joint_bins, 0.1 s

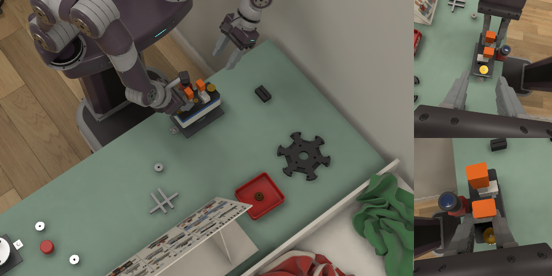R joints -17 17 36 114 84 32 26, 335 21 118, -2 55 -83, 100 2 -1, 32. L joints 17 3 25 118 42 51 42, 346 154 230, 3 -54 -84, -100 -2 -2, 46. Torso joints 677. Base. Camera 1168 -433 1833, -37 23 -90, 58 81 -3

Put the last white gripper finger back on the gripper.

128 128 128 128 128 128 127 125 128 128 128 128 128 128 128 125 128 128 128 128
